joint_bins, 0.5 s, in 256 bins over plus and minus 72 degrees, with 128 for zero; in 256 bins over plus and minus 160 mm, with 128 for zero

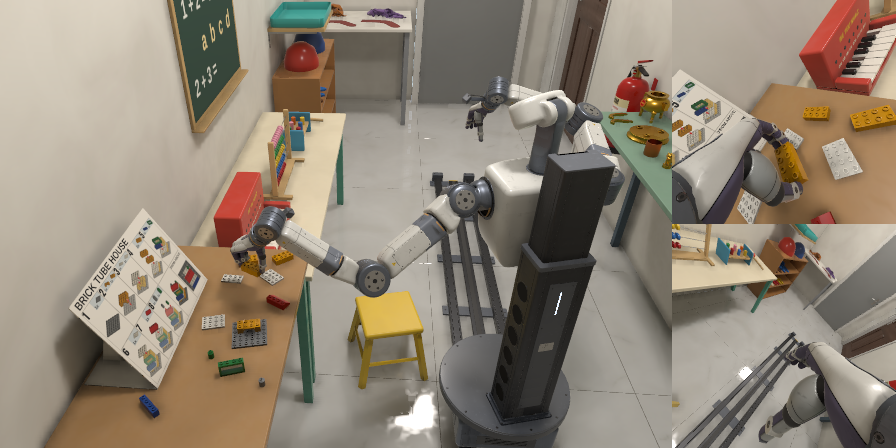R joints 100 22 -74 98 -114 99 -109, 564 -26 234, 0 0 -100, 100 0 0, 96, tips 15 -12 123, 21 106 124, 4 106 125, -13 107 122, -28 104 102. L joints -35 54 100 75 51 -93 -22, 105 836 93, 0 0 -100, -69 -72 0, 58, tips 16 -11 125, 24 -84 126, 6 -83 125, -10 -43 56, -22 -41 51. Torso joints 500. Base. Camera -1166 780 1076, 82 -13 -56, -17 -99 -2

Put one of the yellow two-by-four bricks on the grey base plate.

128 128 128 128 128 128 128 255 128 128 128 128 128 128 128 128 128 128 128 128 128 128 128 122 120 145 128 111 130 141 114 128 128 128 128 128 128 128 128 128 128 128 128 128 128 128 128 128 128 128
